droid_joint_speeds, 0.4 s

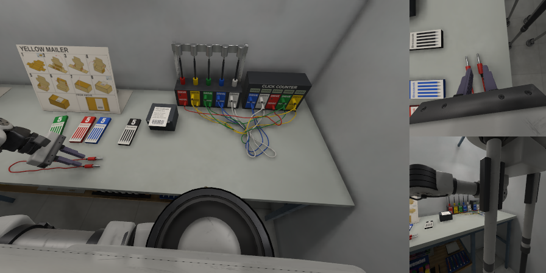R joints -98 98 110 62 47 93 -55, 485 499 56, 7 -50 -86, -99 -13 0, 23. Torso joints 602. Base. Head 4 54. Camera 243 5 584, 59 4 -81, 6 -100 0

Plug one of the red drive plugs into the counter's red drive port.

[-0.01, -0.11, 0.06, 0.02, 0.07, -0.10, 0.05, 0.79, 0.000, 0.000, 0.000, 0.000, 0.00, 0.00]
